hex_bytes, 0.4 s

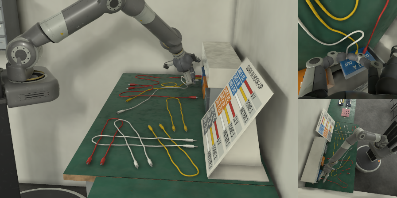R 229 526 1697, 46 82 35, 11 -44 89, 2, tips 0 -15 158, 30 125 157, 0 10 161, -30 124 157. Base. Camera 560, 0 35 94, 100 0 0

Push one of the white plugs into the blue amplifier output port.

7D180382B800800800FFB800800800800800800800800800800800800800800800
